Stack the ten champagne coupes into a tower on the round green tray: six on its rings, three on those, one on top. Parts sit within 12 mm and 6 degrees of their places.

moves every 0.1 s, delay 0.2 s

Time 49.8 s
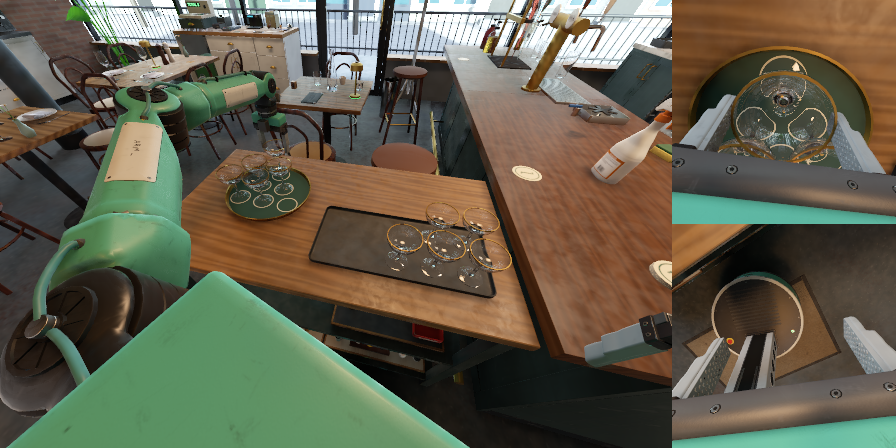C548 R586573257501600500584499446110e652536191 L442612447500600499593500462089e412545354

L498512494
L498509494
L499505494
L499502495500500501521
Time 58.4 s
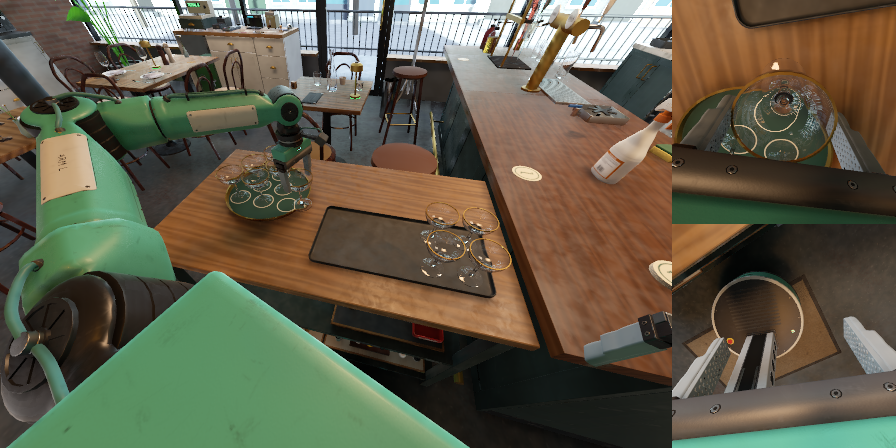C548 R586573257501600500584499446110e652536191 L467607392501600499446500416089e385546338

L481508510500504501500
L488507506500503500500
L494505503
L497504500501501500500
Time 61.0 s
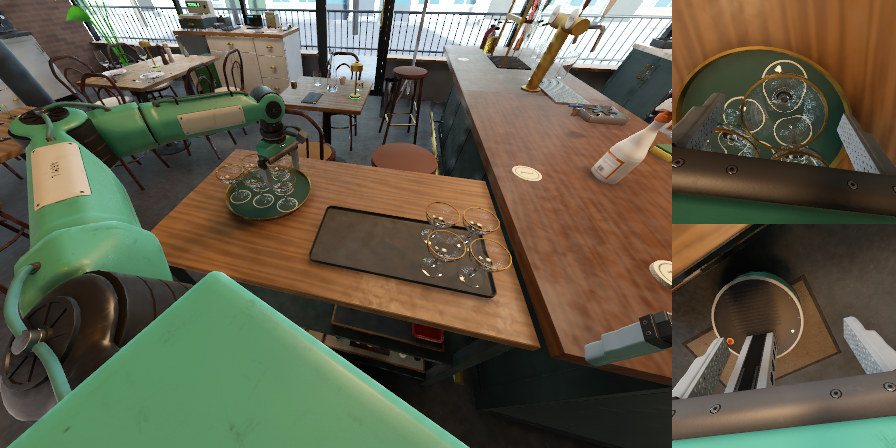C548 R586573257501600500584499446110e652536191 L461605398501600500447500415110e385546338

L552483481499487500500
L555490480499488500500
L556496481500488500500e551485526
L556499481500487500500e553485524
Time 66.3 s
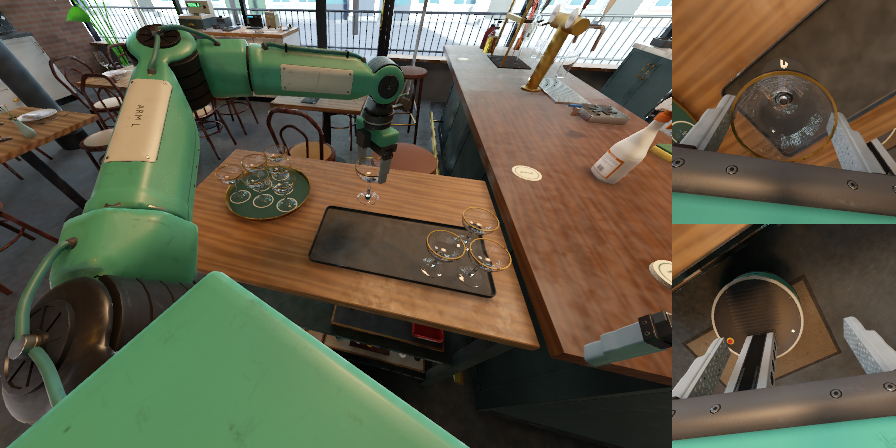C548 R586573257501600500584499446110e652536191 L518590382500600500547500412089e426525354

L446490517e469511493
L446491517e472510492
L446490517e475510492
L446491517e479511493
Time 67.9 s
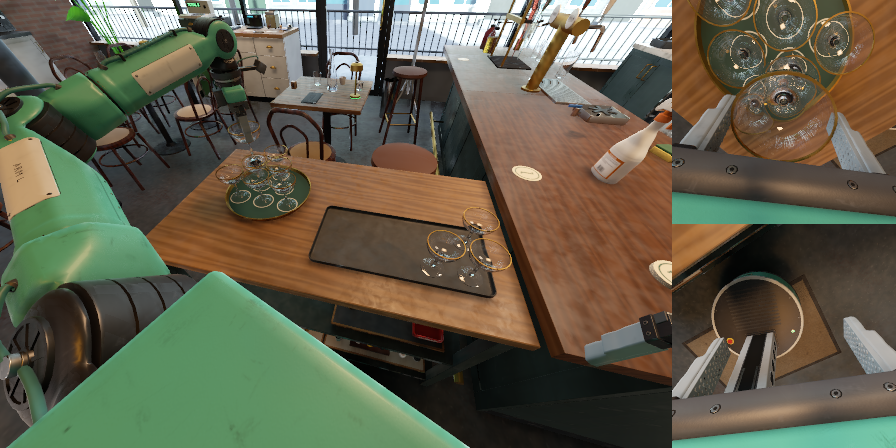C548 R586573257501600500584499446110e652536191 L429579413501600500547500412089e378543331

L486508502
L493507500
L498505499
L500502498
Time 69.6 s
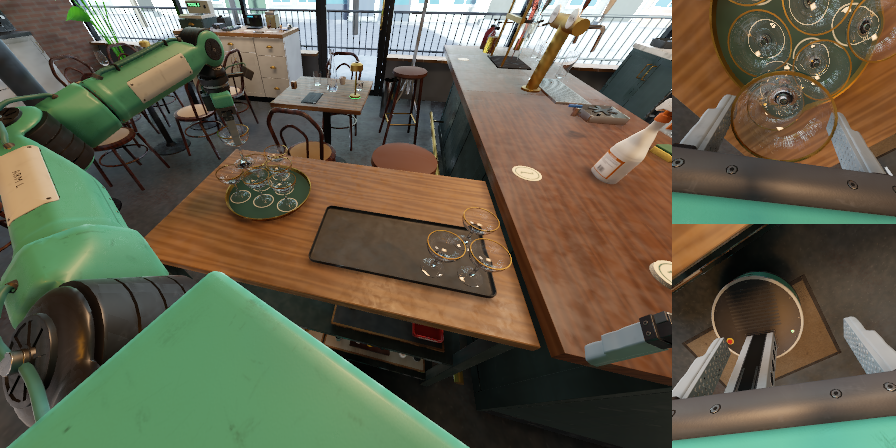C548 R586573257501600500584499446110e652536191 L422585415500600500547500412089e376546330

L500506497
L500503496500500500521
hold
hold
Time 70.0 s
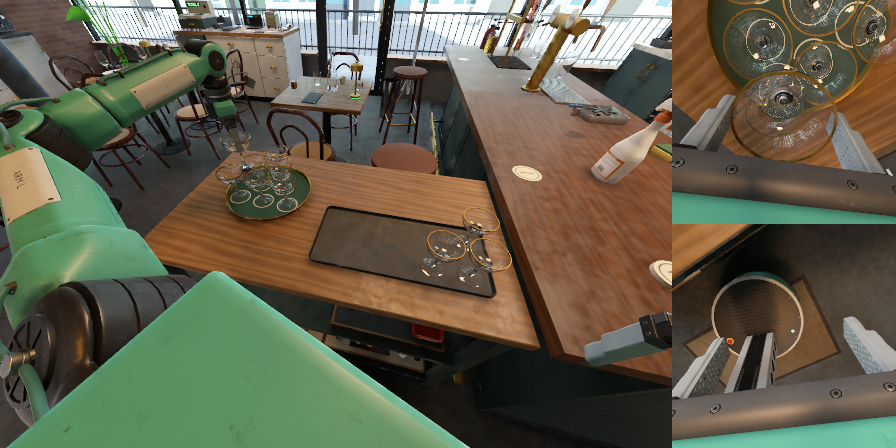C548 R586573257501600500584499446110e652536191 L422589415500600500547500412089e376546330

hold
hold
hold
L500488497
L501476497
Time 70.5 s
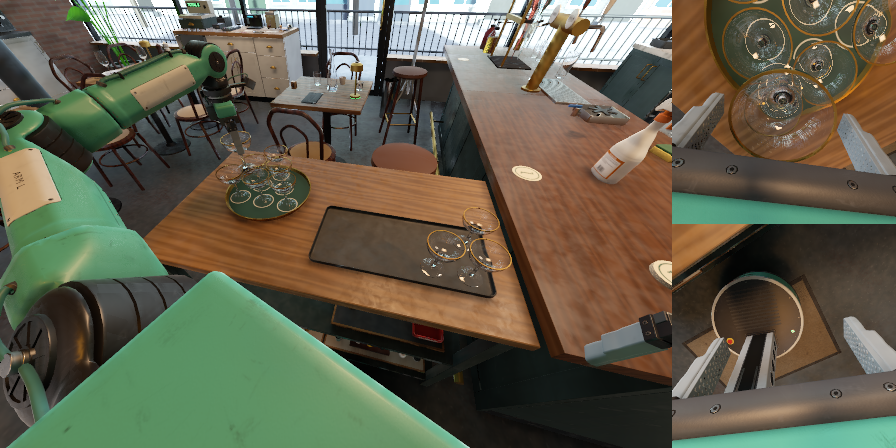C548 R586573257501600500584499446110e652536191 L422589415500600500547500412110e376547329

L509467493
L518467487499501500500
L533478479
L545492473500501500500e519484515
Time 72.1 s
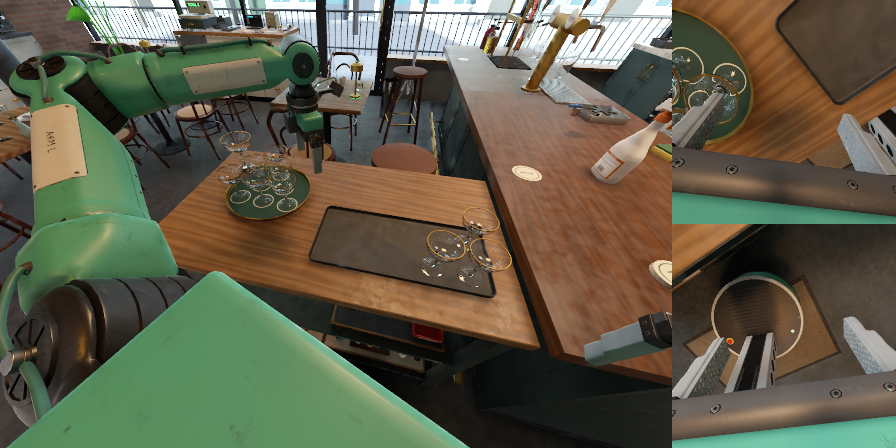C548 R586573257501600500584499446110e652536191 L487584379499600500544501410110e398530344

L550510471e551490520
L551510471500501500500e553492519
L551509470e555493517
L550509470e556496515
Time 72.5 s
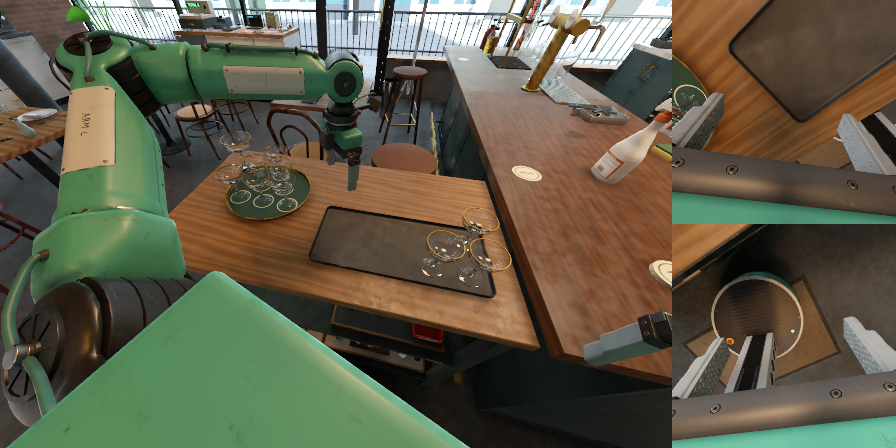C548 R586573257501600500584499446110e652536191 L508588368499600500543500410110e415524350

L550510470500501499500e556498512
L550510471e557501510
L550510471e558503508
L550511471500501500500e559504505
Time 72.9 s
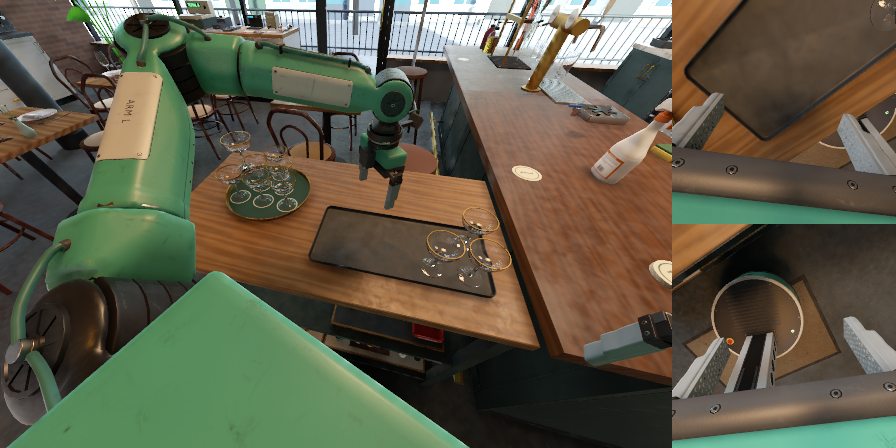C548 R586573258501600500584499446110e652536192 L529592356500600500542500409110e436520354

L550512471e558508503
L548513471e557511500
L545514473500501499500e554513498
L541515475e549515497
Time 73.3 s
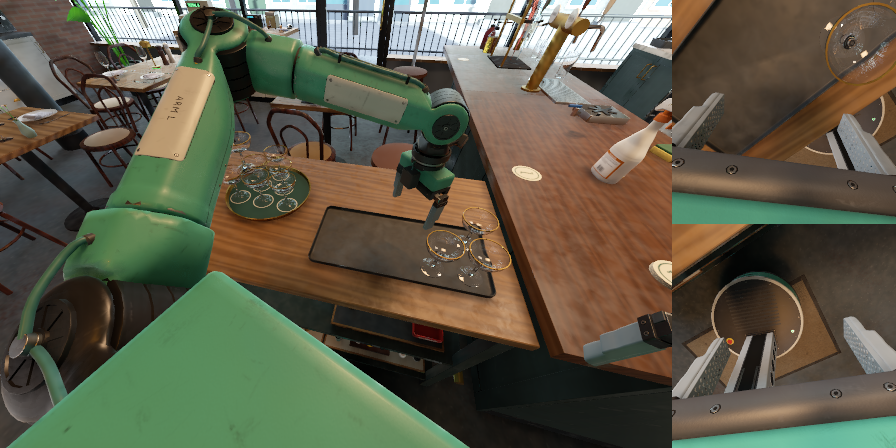C548 R586573258501600500584499446110e651536192 L550597345499600500541500409110e459520354

L535516479e542517497
L527516483500501500500e534517497
L517515489
L509514494
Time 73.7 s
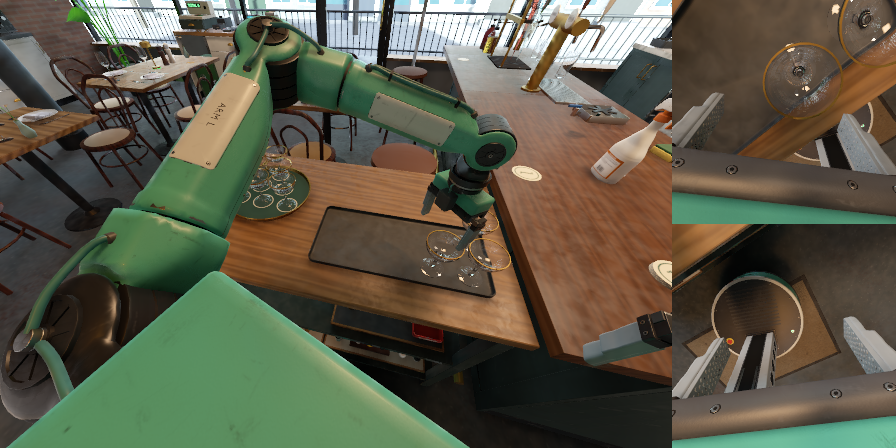C548 R586573258501600500584499446110e651536192 L565604337499600500540500408110e476523351

L504511497500500499500
L501506498
L500503498
hold
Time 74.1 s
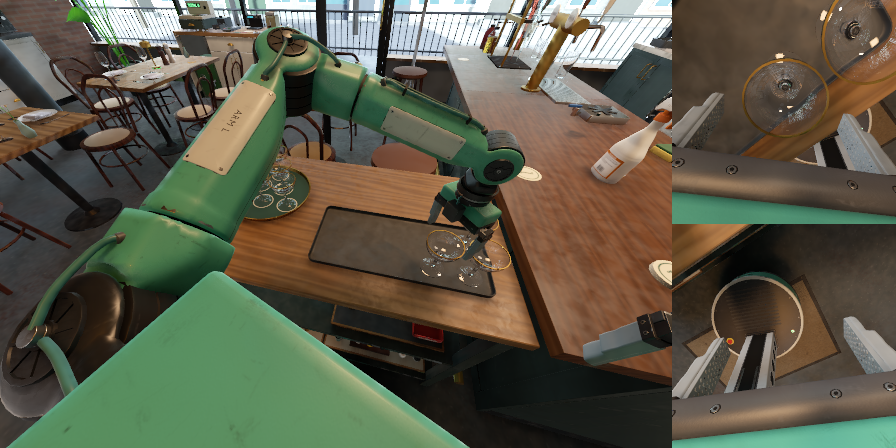C548 R586573258501600500584499446110e651536192 L567608335500600500539500408110e479525351

hold
L500500498
hold
hold
hold
L500501498
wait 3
L501510498
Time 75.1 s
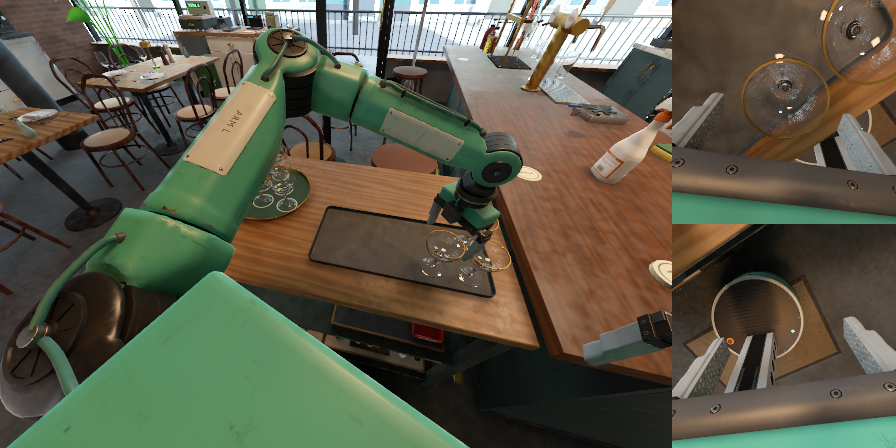C548 R586573258501600500584499446110e651536192 L567608335500600500539500408110e479525352

L502520498
L502522498
L501517498
L500511497
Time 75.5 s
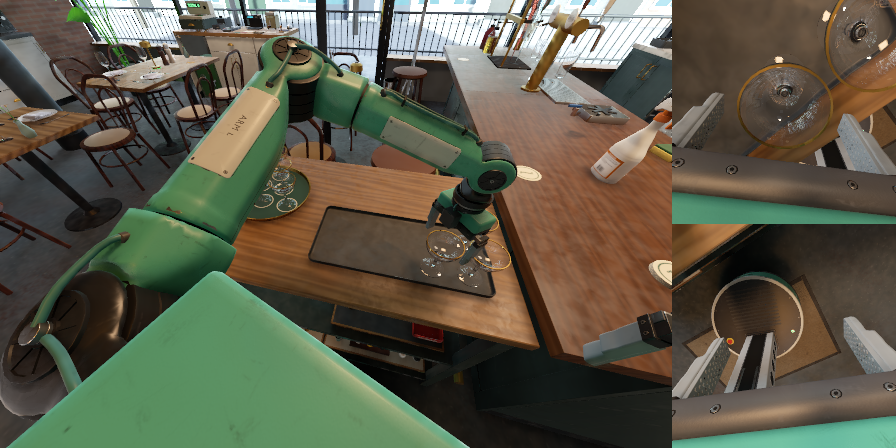C548 R586573258501600500584499446110e651536192 L567614335500600500539500408110e480529352

L500505497
hold
hold
L500500498500500500474
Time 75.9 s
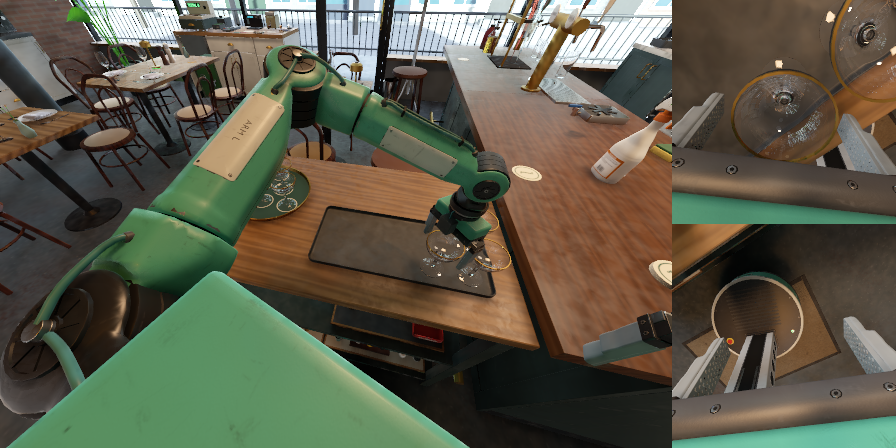C548 R586573258501600500584499446110e651536192 L567617335500600500539500408110e481531353

hold
hold
hold
L500494499
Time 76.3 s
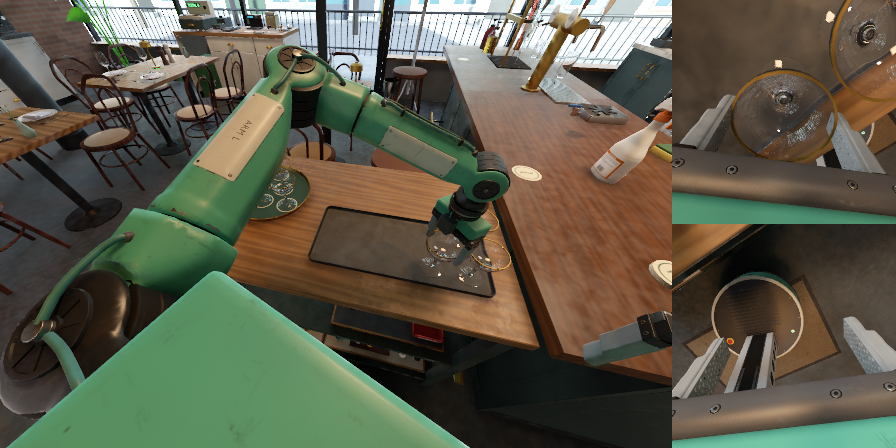C548 R586573258501600500584499446110e651536192 L567617335500600500539500408089e481531353

L498484500e498498500
L491472505
L482463511
L473463519
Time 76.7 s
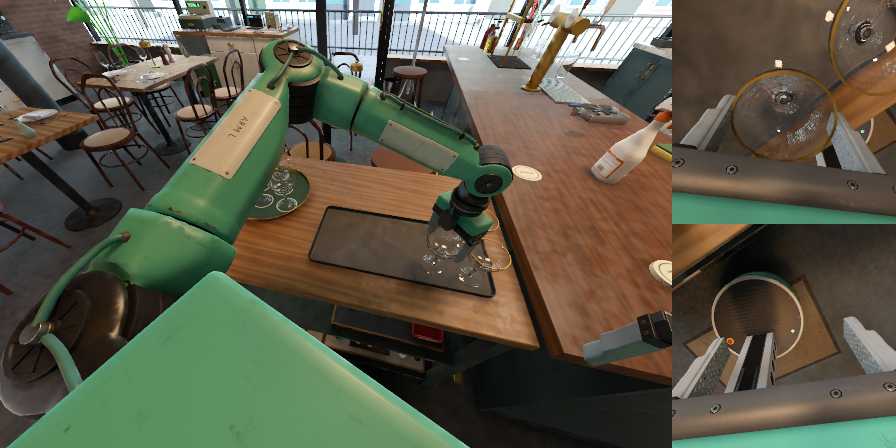C548 R586573258501600500584499446110e651536192 L566611336500600500539500408089e478527352

L465468525500499500500e462494507
L460474529e459498507
L457479531e458501506
L456484532501499501500e459506505
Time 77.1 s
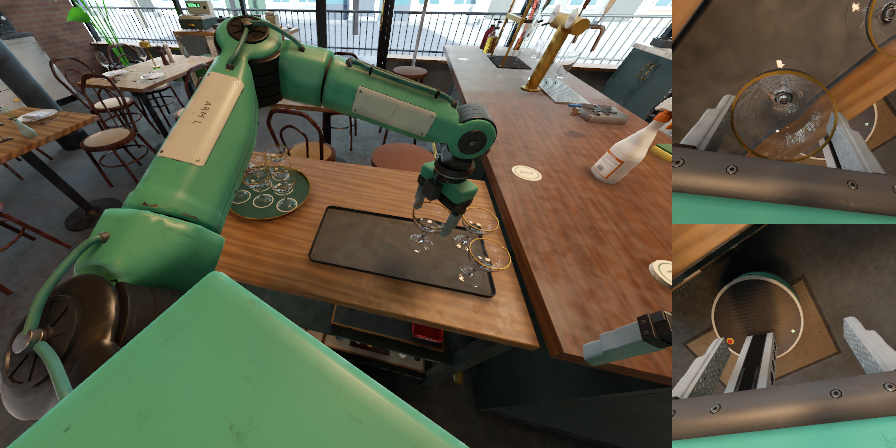C548 R586573258501600500584499446110e651536192 L552597347501600500540499408089e460521354

L455487533e460508504
L454490533e461511503
L454491533500499500500e463511501
L454493533e466513500
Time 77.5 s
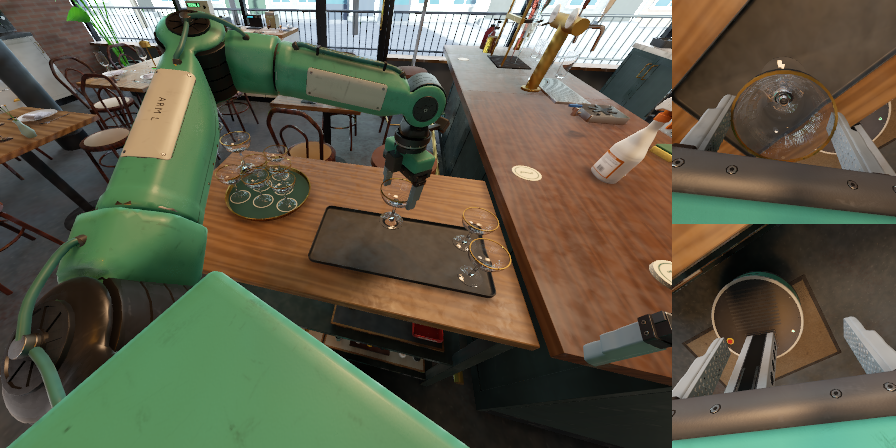C548 R586573258501600500584499446110e651536192 L533592362500600500541500409089e439521355

L455492534e469513499
L455493534501499501500e473513498
L455493533e476512497
L454493533500499500500e478512497
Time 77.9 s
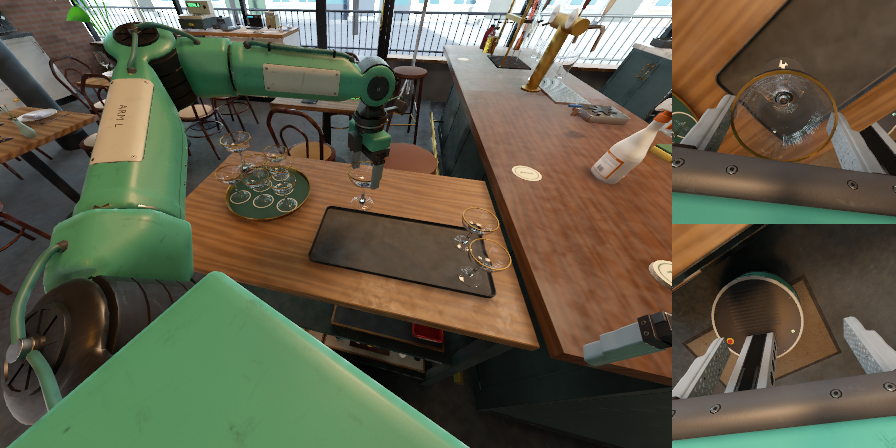C548 R586573257501600500584499446110e652536191 L514589376500600500542500409089e421525352

L454492533500499500500e481511497
L454493533e486511498
L454493533501499501500e490510499
L454492533e492509499
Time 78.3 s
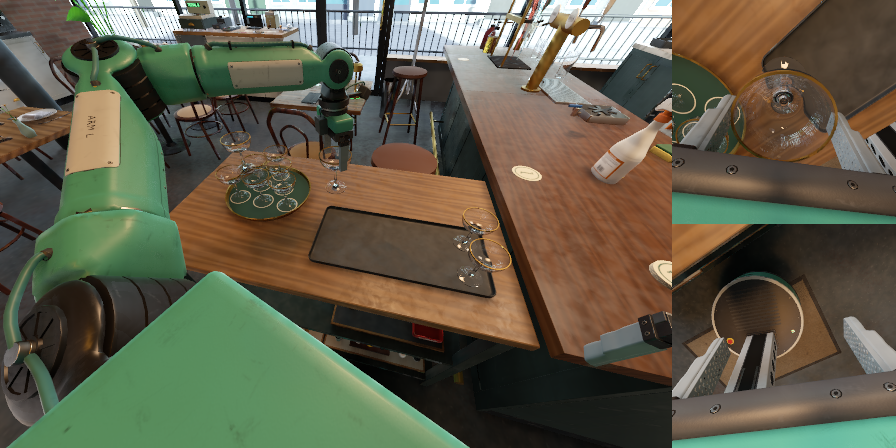C548 R586573257501600500584499446110e652536191 L494586391500600500543500410089e407529348

L454492533500499500500e496507500
L455493533500499500500e501506502
L455493533e504505504
L454494533501499500500e508505507
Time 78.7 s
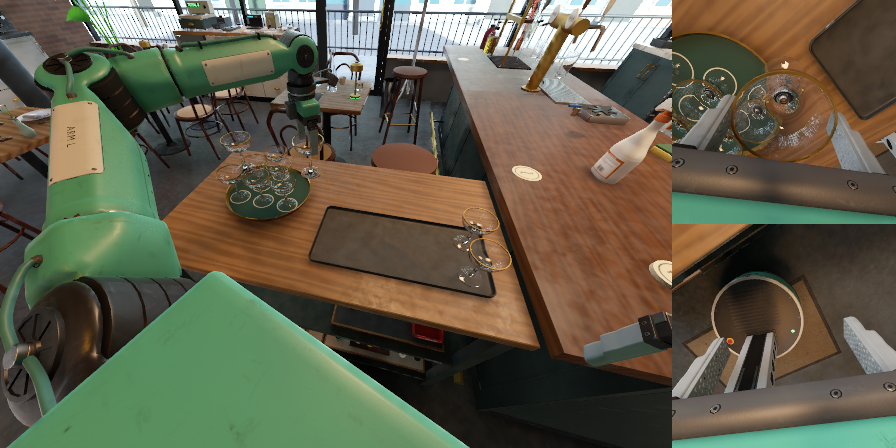C548 R586573257501600500584499446110e652536191 L475583406500600499544499410089e399532345

L454494533e510504507
L455496532501499501500e516501510
L459497530500499501500e520499511
L464499526
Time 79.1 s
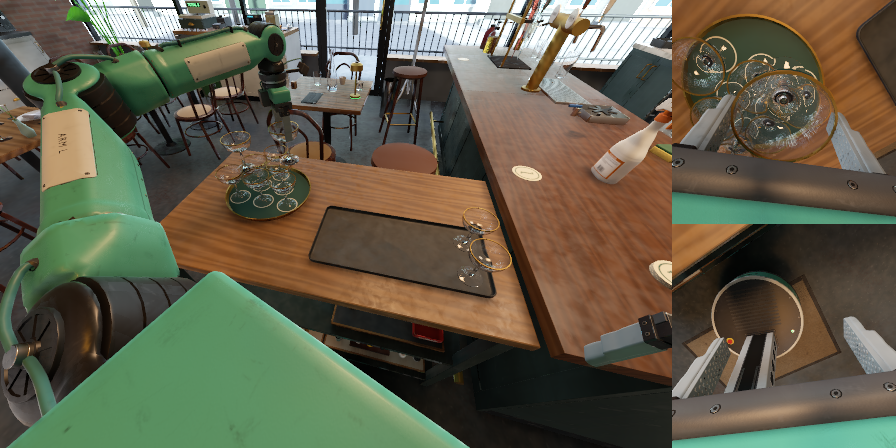C548 R586573257501600500584499446110e652536191 L455581421500600500545500411089e396534343

L470501521501499500500
L477503515
L483504510
L490504505500499501500
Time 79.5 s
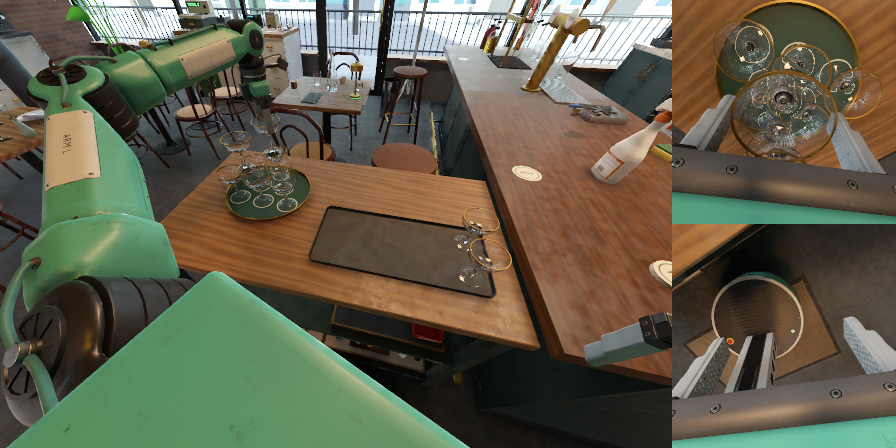C548 R586573257501600500584499446110e652536191 L442582431500600500546500411089e396535344

L496504501
L499503499
hold
hold
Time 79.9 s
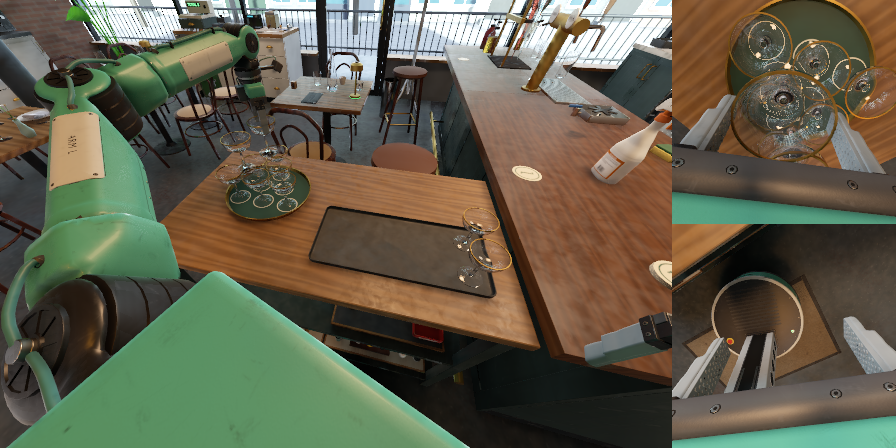C548 R586573257501600500584499446110e652536191 L439584433500600500547500412089e397536345

hold
hold
hold
L500498496
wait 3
L499505497
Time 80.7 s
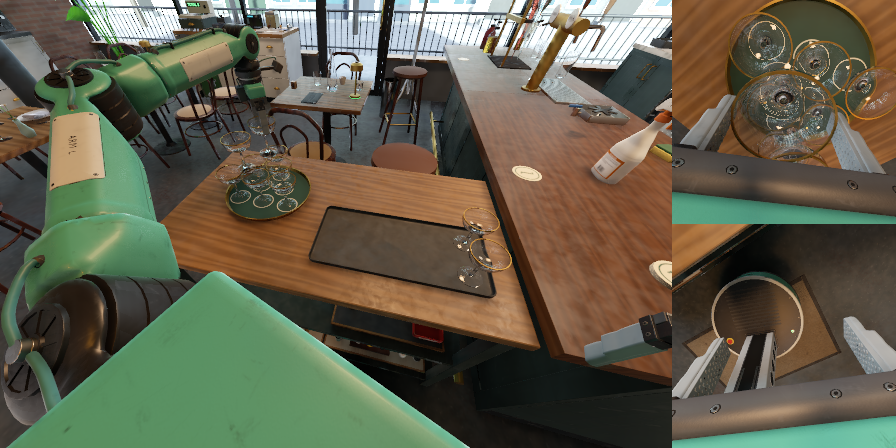C548 R586573257501600500584499446110e652536191 L439584433500600500547500412089e397536345

L498511496
L497512495
L498510495
L499506496
L500503497500500500521
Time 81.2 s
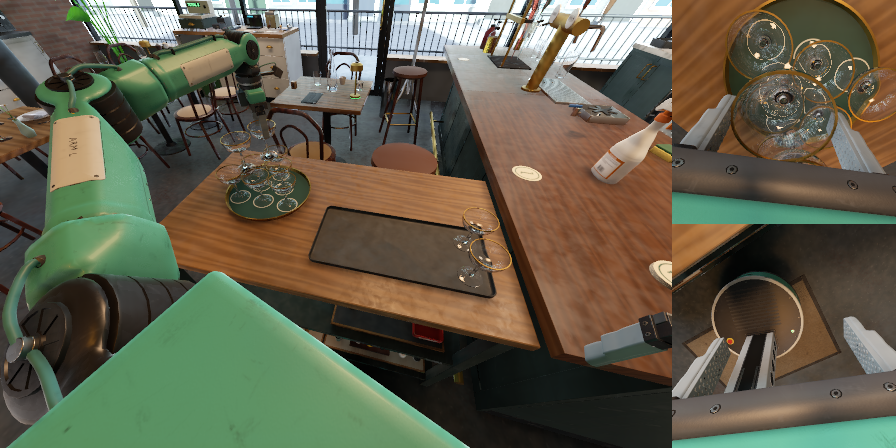C548 R586573257501600500584499446110e652536191 L438589433500600500547500412089e395538344

hold
hold
hold
hold
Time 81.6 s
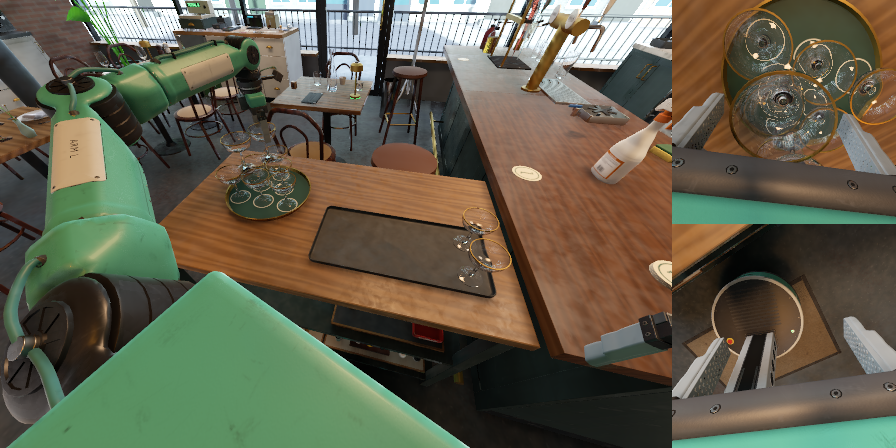C548 R586573257501600500584499446110e652536191 L438590433500600500547500412110e395538344

hold
L499488497e523493512
L501476496e525489512
L509466493e527486512
L518466488e528487513
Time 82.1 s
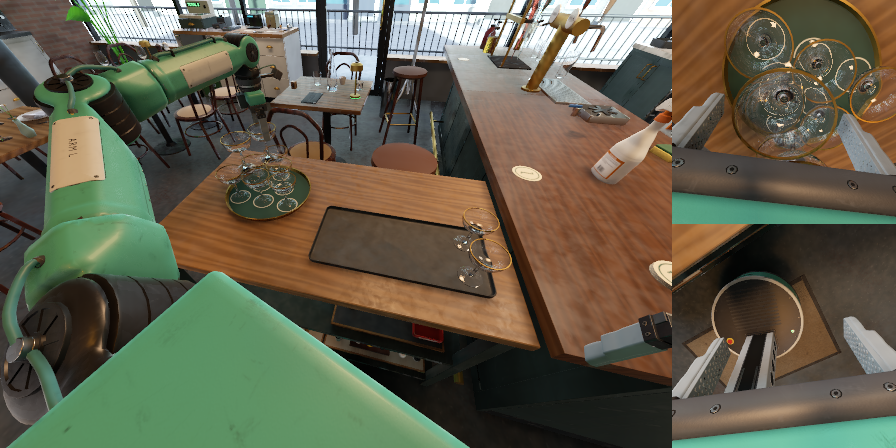C548 R586573257501600500584499446110e652536191 L438585432500600500547500412110e396536344

L533477481e527489513
L545492476e527492512
L551500474e530494515
L552503473e531495515
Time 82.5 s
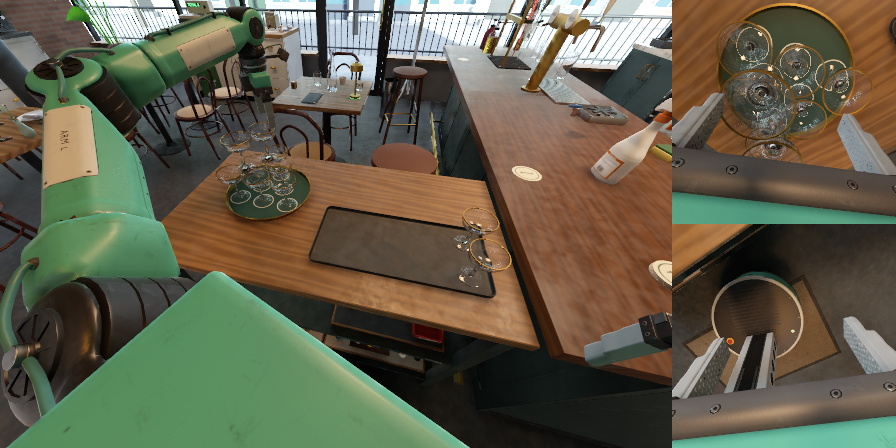C548 R586573257501600500584499446110e652536191 L451576427500600500547500412110e398532344

L552506472e532497516
L551507473e534496516
L551508473e536496516
L551508473e539496516
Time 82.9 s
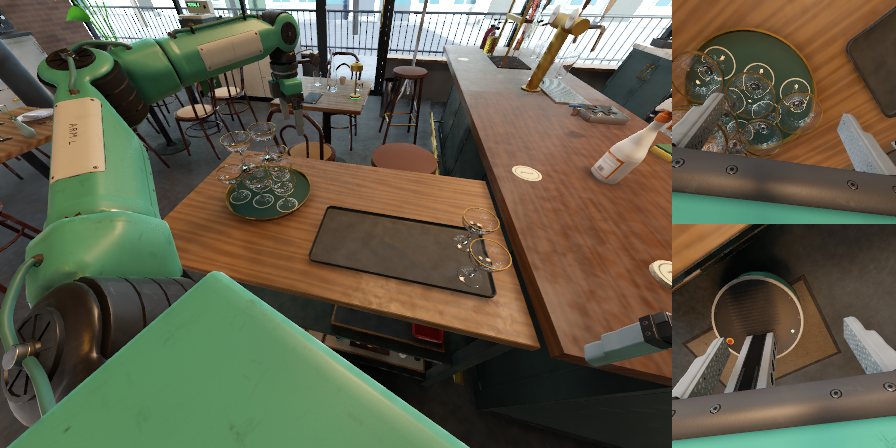C548 R586573257501600500584499446110e652536191 L473578416500600500547500412110e404529347

L552508473e541497516
L551508473e543498516
L551509473e546499516
L551509474e547499514
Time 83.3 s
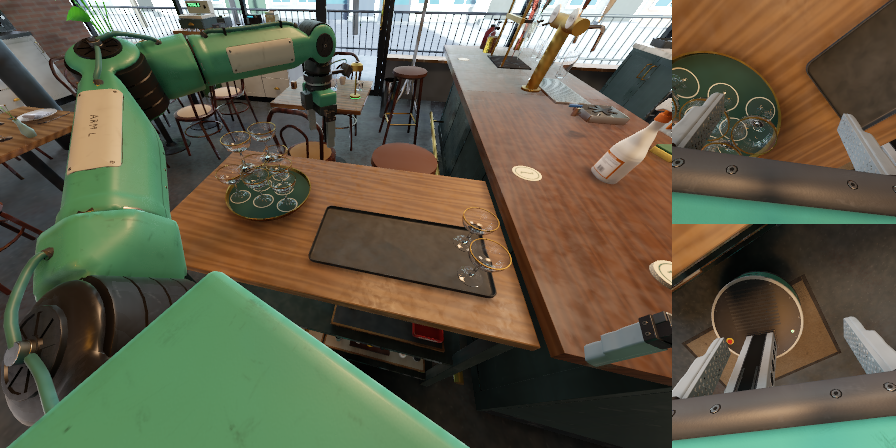C548 R586573257501600500584499446110e652536191 L494581406500600500547500412110e414527351

L552508474e549500513
L551509473e551501512
L551509473e552503511
L551508473e554504509
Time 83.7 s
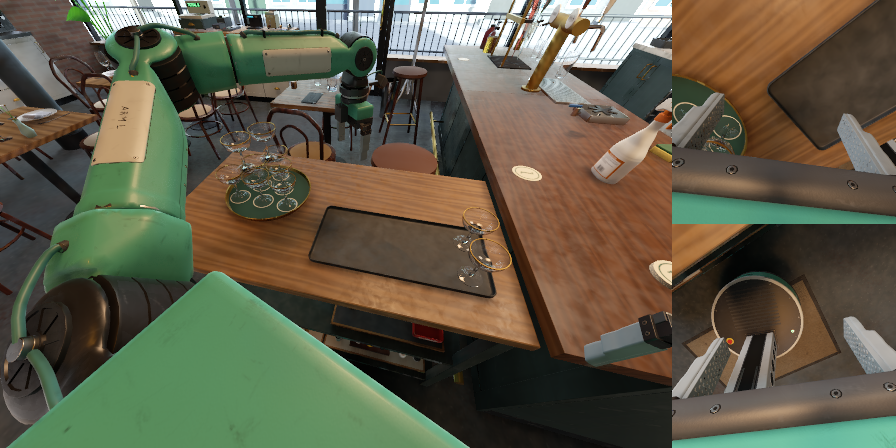C548 R586573257501600500584499446110e652536191 L516585395500600500547500412110e429524354

L551509473e555506507
L551509473e556508505
L551508474e557509503
L551509474e558511501
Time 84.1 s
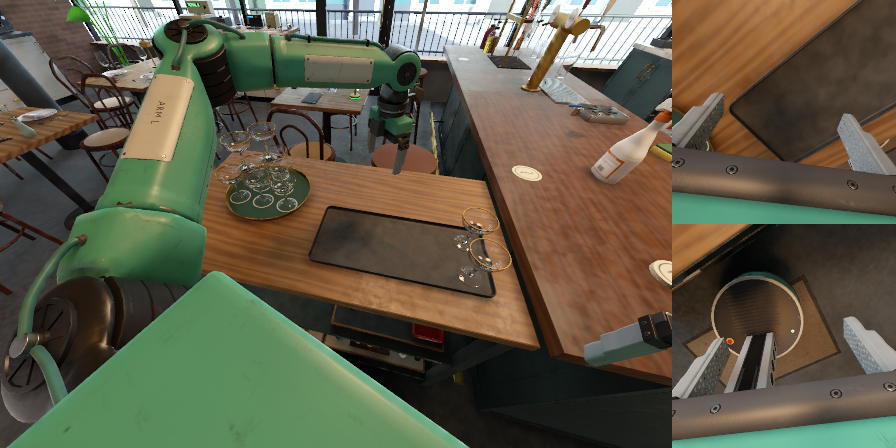C548 R586573257501600500584499446110e652536191 L538589385500600500547500412110e447523356

L551509474e558512498
L551510473e559514495
L551510473e559515492
L551510473e559519490
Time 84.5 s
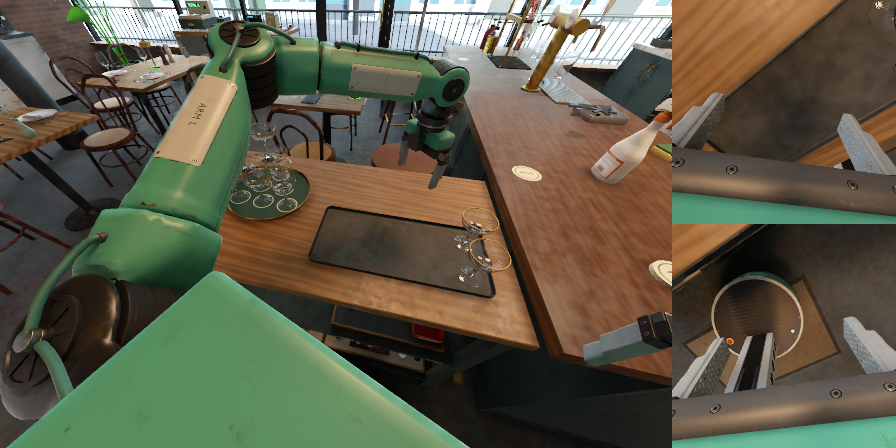C548 R586573257501600500584499446110e651536192 L559593375500600500547500412110e467524354

L550511474e559523488
L550513474e558524484
L547514475e556525482
L542514477e552526481
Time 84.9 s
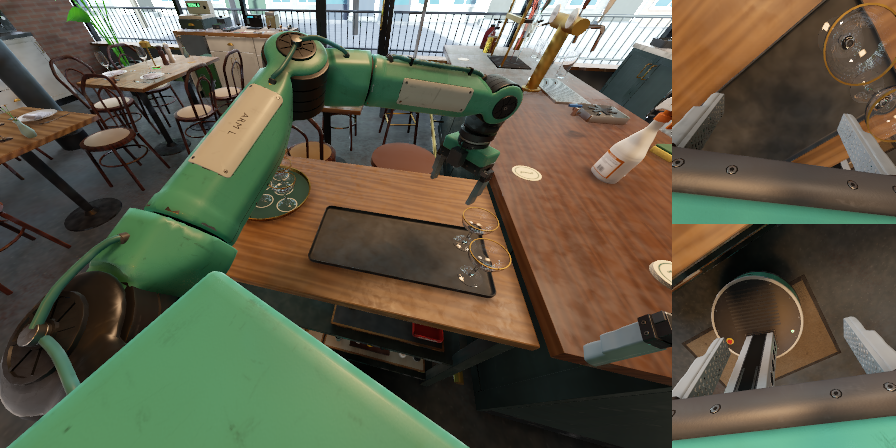C548 R586573258501600500584499446110e651536192 L580597365500600500547500412110e487527349

L534515481e545526482
L527516485e537527484
L517516490e528524488
L509514494
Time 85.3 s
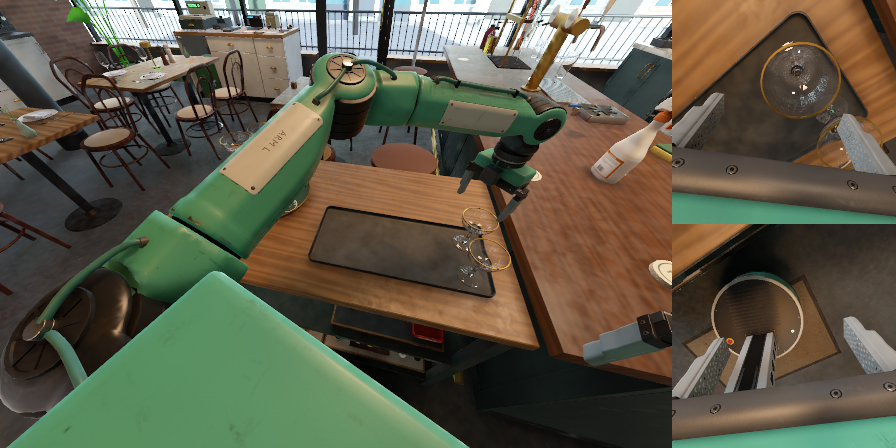C548 R586573258501600500584499446110e651536192 L596604357500600500547500412110e503533342

L503510497500500500500
L500506498
hold
hold
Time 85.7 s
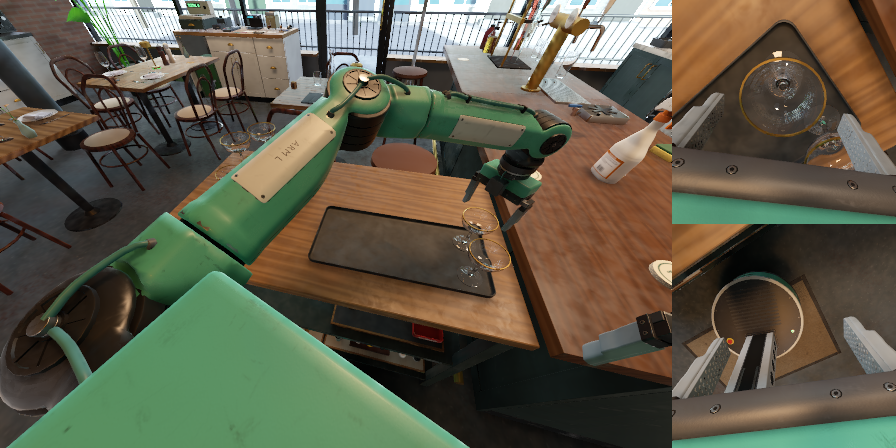C548 R586573258501600500584499446110e651536192 L598608356500600500547500412110e505536341

hold
L500511499
L501521499
L501523499
L500517499
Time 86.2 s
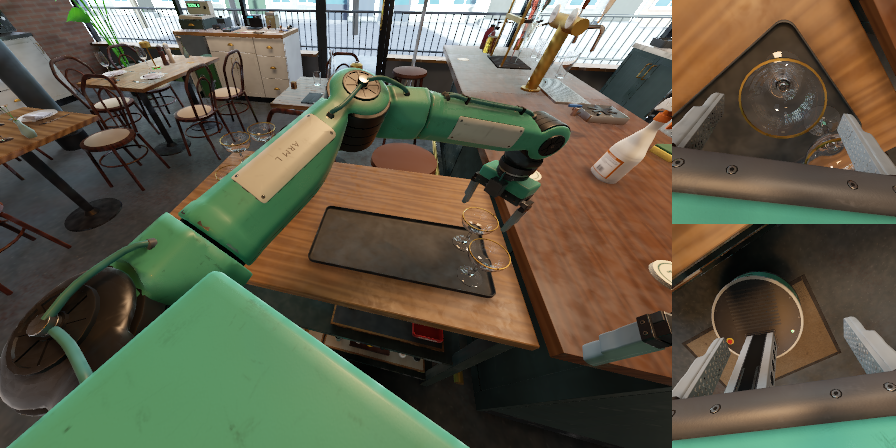C548 R586573258501600500584499446110e651536192 L598611357500600500547500412110e506538341

L499510498
L499505497
hold
hold
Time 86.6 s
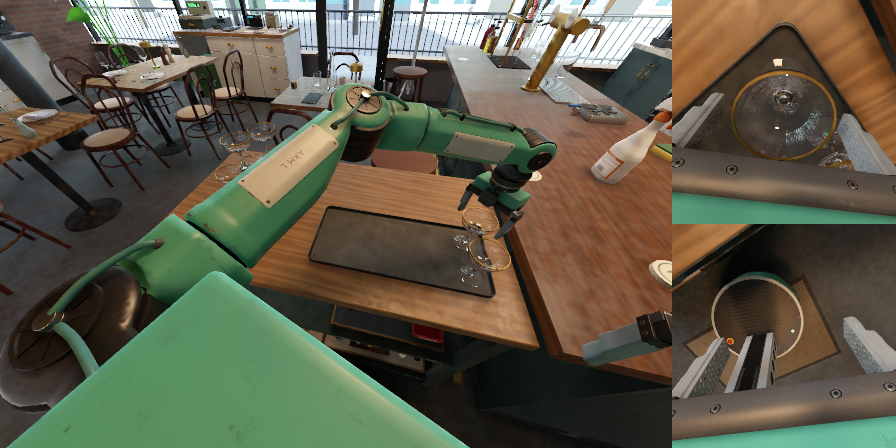C548 R586573258501600500584499446110e651536192 L598617357500600500547500412110e506541342

L500500498500500500474
hold
hold
hold
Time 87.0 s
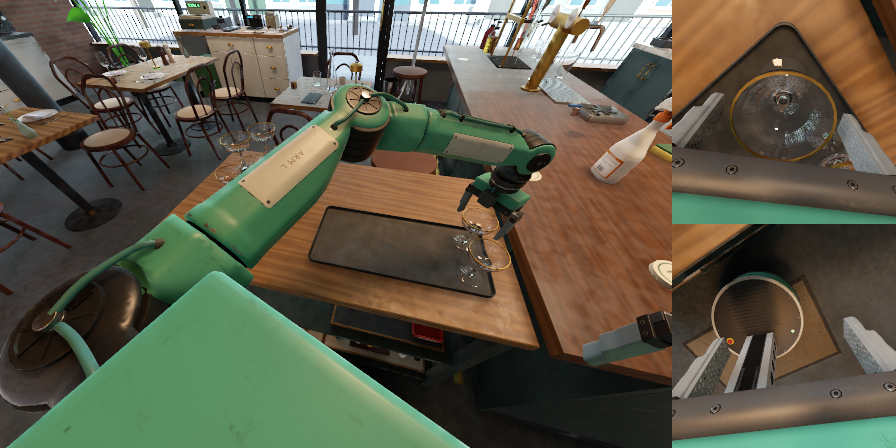C548 R586573258501600500584499446110e651536192 L598617357500600500547500412095e506541342

L499498498
L498489498500501500500
L496477500500502500500e503499496
L485468503500505500500e494491502
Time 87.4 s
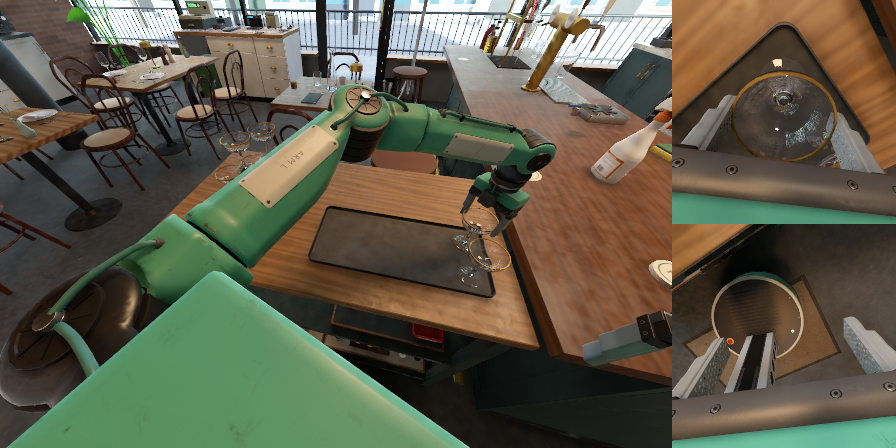C548 R586573258501600500584499446110e651536192 L598616357500600500546500411088e506541342

L472465508501508500500e480488510
L459468512500510500500e468490517
L452474515500511500500e462493519
L448481516500510500500e459496518
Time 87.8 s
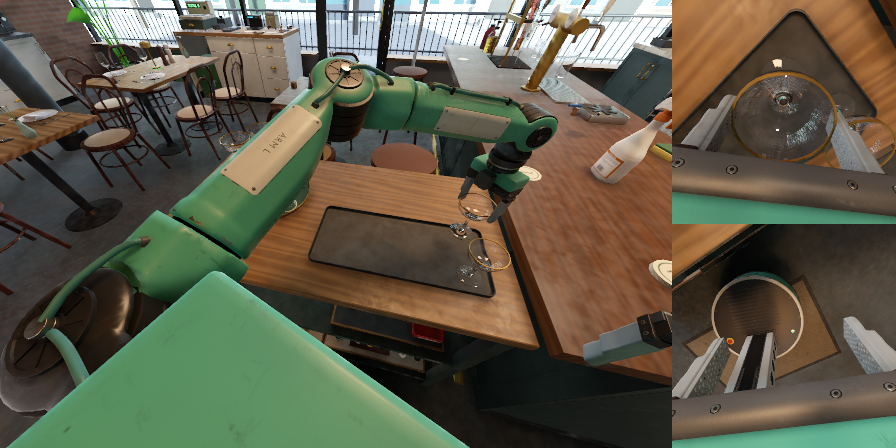C548 R586573258501600500584499446110e651536192 L588602360500600500537500407088e494531347

L447484516500510500500e458498516
L446487517500510501500e458501514
L445489517500510501500
L445491517500510501500
